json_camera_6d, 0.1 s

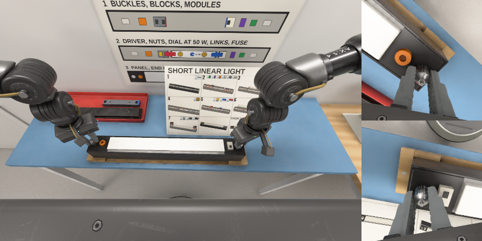R 222 86 585, 0 54 84, -92 34 -21, 19. L -334 75 593, 0 54 84, -90 37 -24, 19. Base. Head 0 57. Camera 1501, 0 -54 -84
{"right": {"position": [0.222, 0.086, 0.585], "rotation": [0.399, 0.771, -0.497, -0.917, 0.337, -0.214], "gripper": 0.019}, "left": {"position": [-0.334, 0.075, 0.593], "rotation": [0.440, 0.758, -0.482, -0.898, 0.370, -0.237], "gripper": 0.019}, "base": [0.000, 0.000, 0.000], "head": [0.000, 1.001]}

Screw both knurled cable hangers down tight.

{"right": {"position": [0.222, 0.086, 0.585], "rotation": [0.470, 0.742, -0.479, -0.883, 0.396, -0.252], "gripper": 0.034}, "left": {"position": [-0.334, 0.075, 0.593], "rotation": [0.501, 0.730, -0.465, -0.865, 0.422, -0.270], "gripper": 0.034}, "base": [0.000, 0.000, 0.000], "head": [0.000, 1.000]}
